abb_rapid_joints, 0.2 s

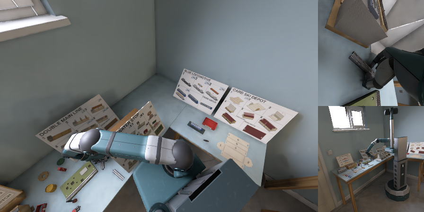R joints -51 77 61 83 153, 364 376 -2, -28 9 -96, -31 -95 0, 12, tips 17 23 106, 19 57 107, 7 44 68. Torso joints 772. Base. Camera 4 132 858, 53 -34 -78, -54 -84 0
MoveAbsJ [-50.8,76.6,60.8,82.9,152.9], vmax, fine, tool0;
g_MoveTo 12.4;
Set_thumb [16.6,22.9,106.2];
Set_index [18.5,57.0,107.2];
Set_middle [6.5,43.7,67.8];
Set_torso [772.0];
Set_base [0.0,0.0,0.0];

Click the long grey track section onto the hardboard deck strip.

MoveAbsJ [-50.8,75.9,61.4,83.0,152.9], vmax, fine, tool0;
g_MoveTo 9.4;
Set_thumb [16.6,24.9,105.2];
Set_index [18.5,54.1,107.0];
Set_middle [6.4,43.6,68.1];
Set_base [-0.1,0.0,0.0];
